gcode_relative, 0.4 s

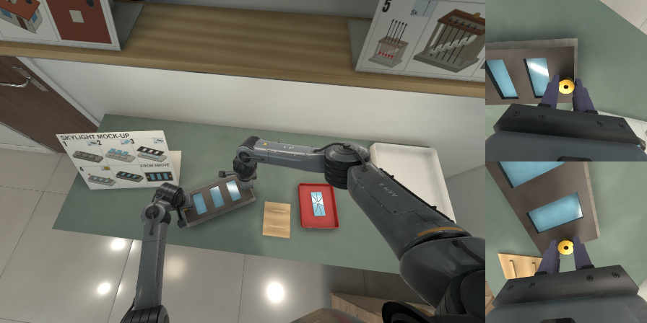R 467 -127 90, 0 0 -100, 99 -15 0, 29. L 461 142 89, 0 0 -100, 21 98 0, 29. Base. Camera 215 -21 975, 37 -14 -92, -36 -93 0

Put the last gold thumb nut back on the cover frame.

T1 G91 G1 X-0.4 Y0.1 Z-7.9 A0.0 B0.0 C0.0 S18.9
T2 G91 G1 X-0.3 Y-0.1 Z-7.7 A0.0 B0.0 C0.0 S18.5
